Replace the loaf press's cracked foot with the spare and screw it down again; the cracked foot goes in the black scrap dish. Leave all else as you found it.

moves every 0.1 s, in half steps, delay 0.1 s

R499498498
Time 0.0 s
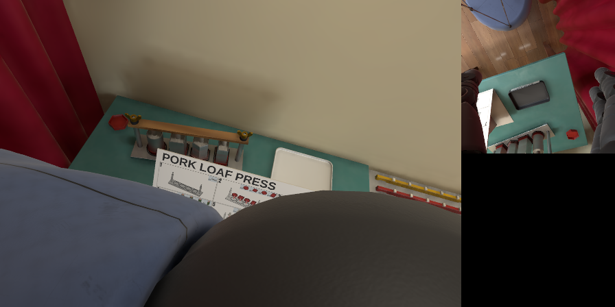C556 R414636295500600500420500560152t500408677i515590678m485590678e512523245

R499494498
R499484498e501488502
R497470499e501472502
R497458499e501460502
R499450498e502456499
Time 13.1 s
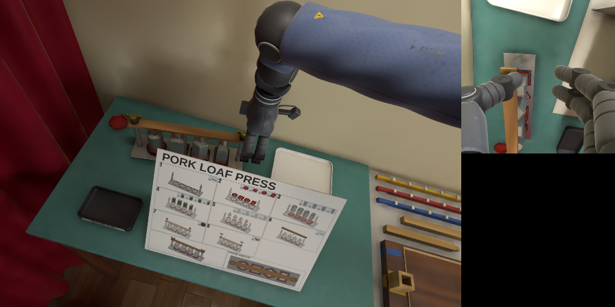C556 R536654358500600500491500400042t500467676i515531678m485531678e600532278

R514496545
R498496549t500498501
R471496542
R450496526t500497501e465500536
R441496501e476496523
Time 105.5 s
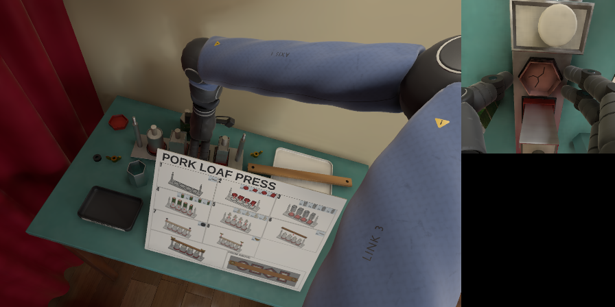C556 R504687376500600500490500400070t500453676i515545678m485545678e574549310

R498508497e500510504
R499510498e500512504
R499510498
R499498498
Ri500501501
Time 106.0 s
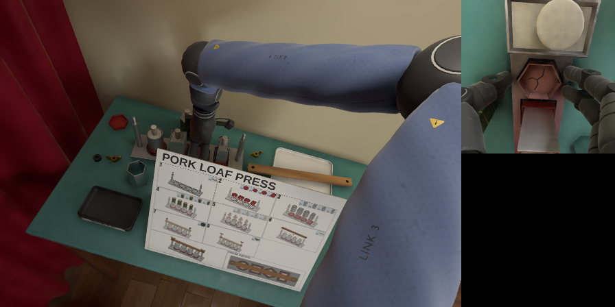C556 R504689375500600499490500400069t500453676i515545677m485545677e574550310

hold
hold
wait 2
Rt500503500i500497500m500497500
Rt500505500i500495500m500495500
Rt500505500
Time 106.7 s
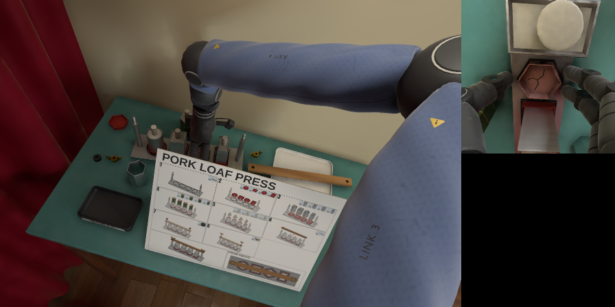C556 R504688375500600500490500400066t500455677i515544678m485544678e574550310

R497498499t500505500i500495500m500495500
Rt500505500i500495500m500495500
Rt500505500i500495500
Rt500505500i500495500m500495500
Rt500499500i500495500m500500501
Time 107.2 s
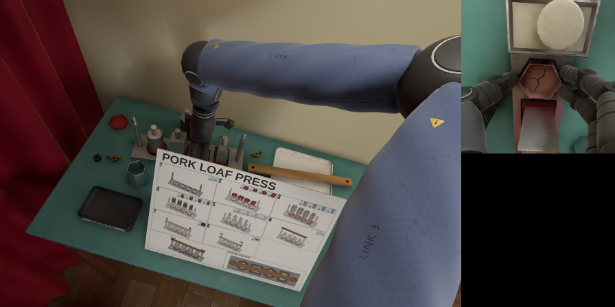C556 R504688375500600500490500400055t500462677i515538678m485539678e574550310

Rt500499500i500495500
Ri500499500
Rt500506499i500499500m500497500
Rt500510498i500496499m500495499
Rt500512497i500493498m500492498
Rt500510498
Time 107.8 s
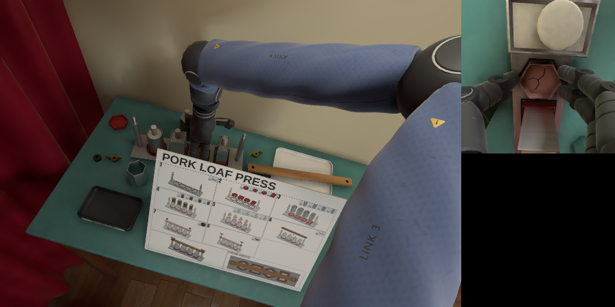C556 R504688375500600500490500400052t500463676i515536678m485539678e574550310

Ri500492498m500491498
hold
Ri500493499
R499496498t500510498
R499480498
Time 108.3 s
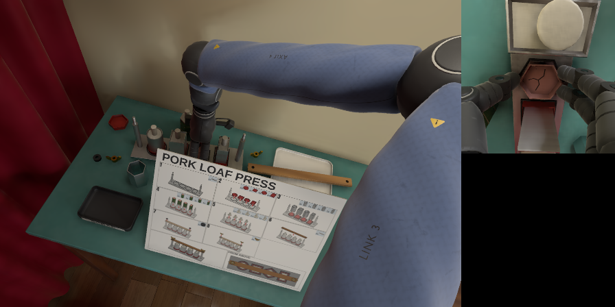C556 R504688375500600500490500400051t500463676i515536678m485538678e574550310

R497460499
R497436499
R496418498
R487402498500496500500e495448480
R475396496500490500500e483442482
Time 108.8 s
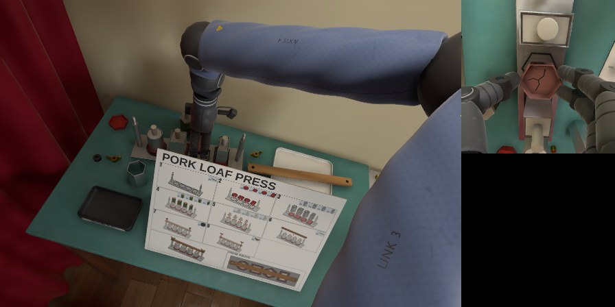C556 R504674375500600501490501400051t500463676i515536678m485538678e575543307

R445410492498476501500e465446495
R418434485498464501500e448458509
R400456479499454498500e436466518
R394472471499448498500e433472520
R395482461500446500500e436476518
